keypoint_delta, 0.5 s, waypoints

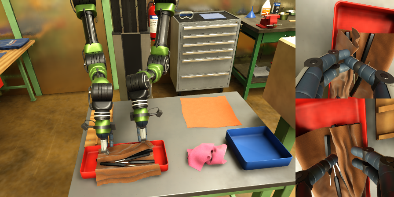R -188 644 639, 0 100 4, 0 -4 100, 22, tips 0 -20 145, 12 19 147, -12 19 147. L -45 627 670, 1 100 -3, 13 -3 -99, 0, tips 0 8 143, 12 0 145, -12 3 143. Base. Camera 1560, -2 54 84, 100 4 0

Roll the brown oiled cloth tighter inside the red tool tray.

R502498498500500491500499511t500495501i500506500m500506500 L500496503501500498501501498t500483491i500514492m500511494 B500500500
